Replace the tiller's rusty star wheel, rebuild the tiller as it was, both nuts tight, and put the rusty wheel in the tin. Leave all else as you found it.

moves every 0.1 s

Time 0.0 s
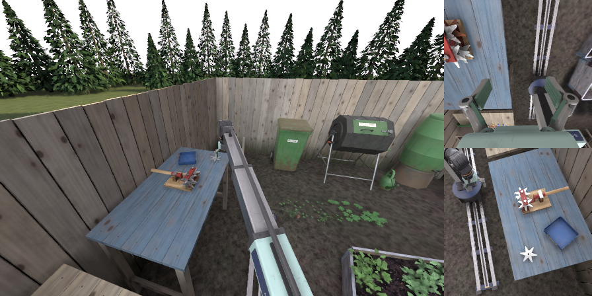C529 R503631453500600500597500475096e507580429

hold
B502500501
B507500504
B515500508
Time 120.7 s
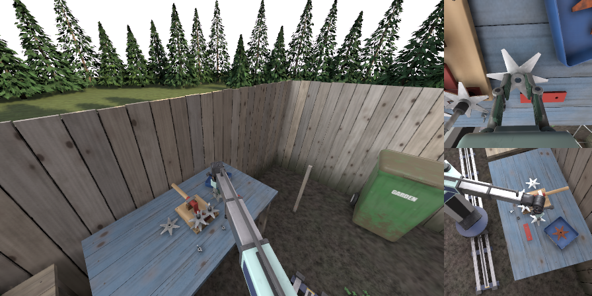C529 R490691438500600500569500572027e497633414

R496435488
R492444474
R486458459
R482472447
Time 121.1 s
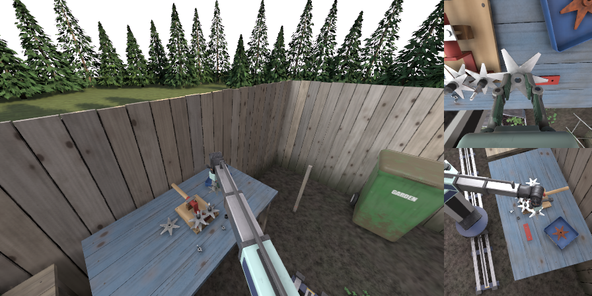C529 R488672432500600500569500572027e495617408

R480483439
R480490437
R480497437
R483501448
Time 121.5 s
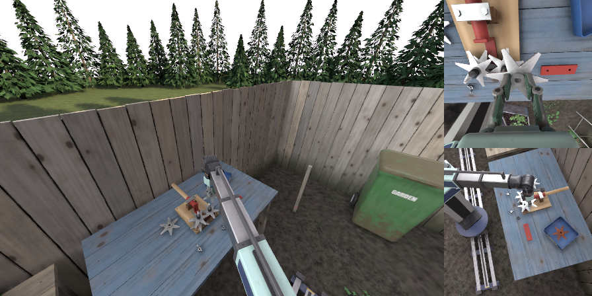C529 R482668413500600500569500572027e490614390

R489502466
hold
hold
hold
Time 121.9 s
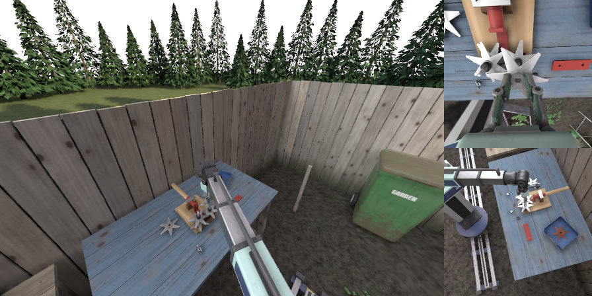C529 R479669405500600500569500572027e488615382

hold
hold
R500505500
R500511500
R500516500
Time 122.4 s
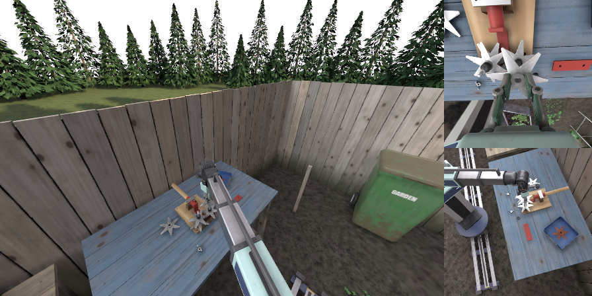C529 R479670405500600500569501572027e488616382

R500519500
R500519500
R500517500
R500512500
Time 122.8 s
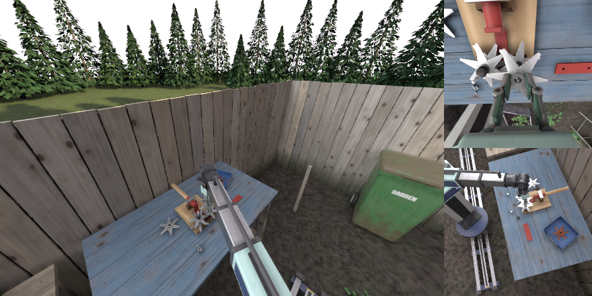C529 R479676405500600500569501572027e488621382

hold
hold
hold
hold
R500510500
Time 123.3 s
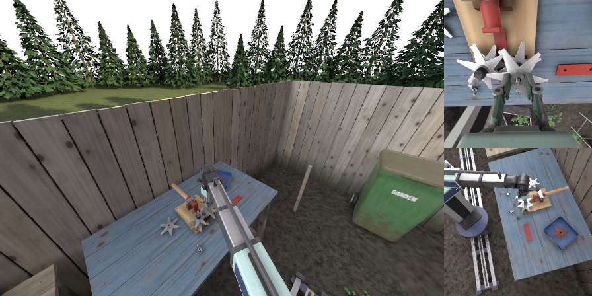C529 R479678405500600500569500572027e488622382

R500520500
R500521500
R500515500
R500508500
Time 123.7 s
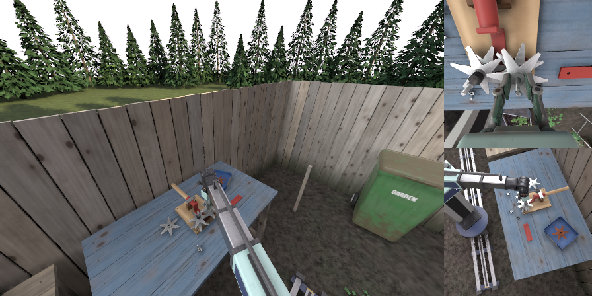C529 R479683405500600500569501572027e488627382

hold
hold
R500501500500500500519
hold
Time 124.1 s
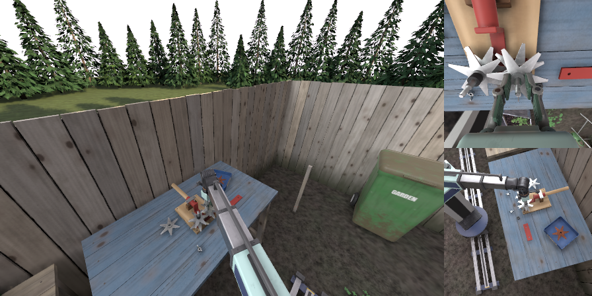C529 R479684405500600500569500572027e488627382

hold
hold
R500497500
R503480500
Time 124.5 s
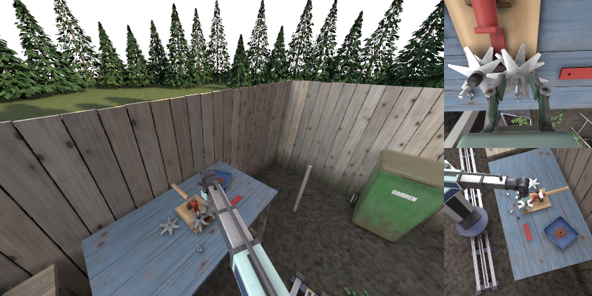C529 R479684405500600500569500572046e488628382

R509463499
R524458498
R540466497500500500496
R554482496
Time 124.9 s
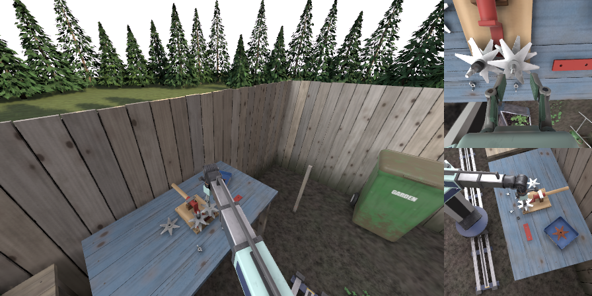C529 R485673405500600500569500572046e493618381

R560497496
R554517496
R543534497
R527547498
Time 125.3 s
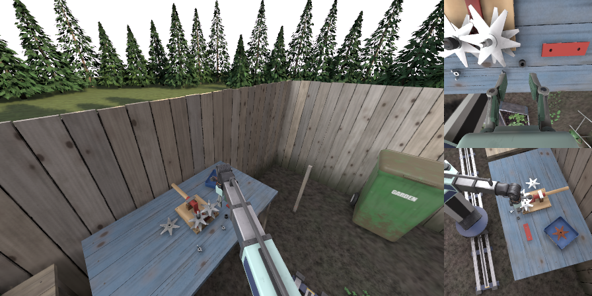C529 R501676403499600500569501572042e508620379

R514552499
R505554499
R502552500
R501538500
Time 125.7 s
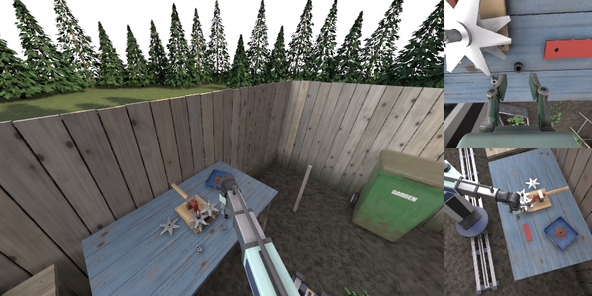C529 R505692403500600499569501572042e511634379

R500522500
hold
hold
hold
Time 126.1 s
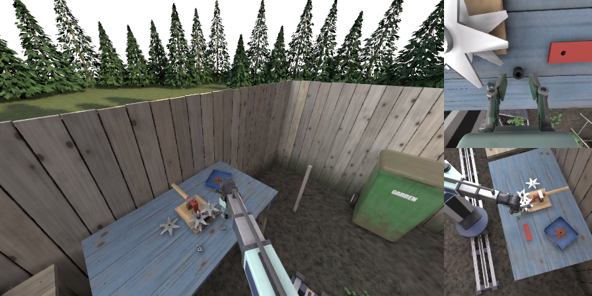C529 R505697403500600500569500572042e511639379

hold
R500512500
R500523500
R500525500
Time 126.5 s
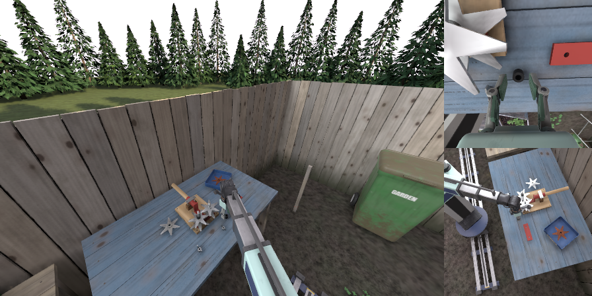C529 R505701403500600500569500572042e511641379

R500518500
hold
hold
hold
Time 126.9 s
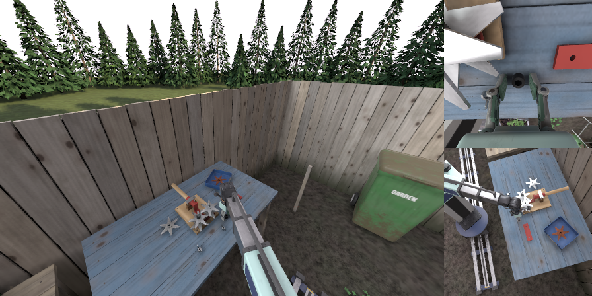C529 R505705403500600500569500572042e511645379

R500500500500500500460
R500500500500500500460
R500500500500500500460
R500500500500500500462
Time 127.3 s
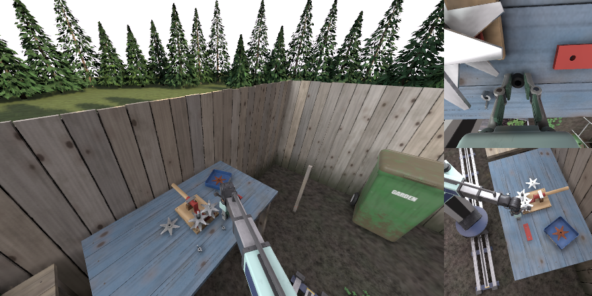C529 R505705403500600500569500572023e511645379

hold
hold
R500496500
R500477500
R500455500
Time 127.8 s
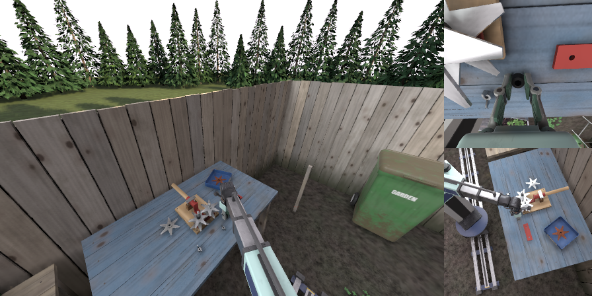C529 R505703403500600500569500572023e511644379

R500437500
R499429500
R491429501
R480433501
